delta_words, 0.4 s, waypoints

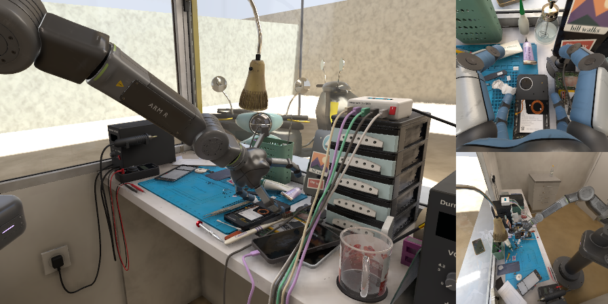R 106 295 754, 60 63 49, 10 55 -83, 119, tips 0 -66 146, 67 0 146, 0 69 147, -71 0 146. Camera 361, -1 26 96, 100 3 0

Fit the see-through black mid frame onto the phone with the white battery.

R left 10 up 13 near 7 tipnear 1 tipleft 2 close 13t500505500i491500501m500491501r510500502
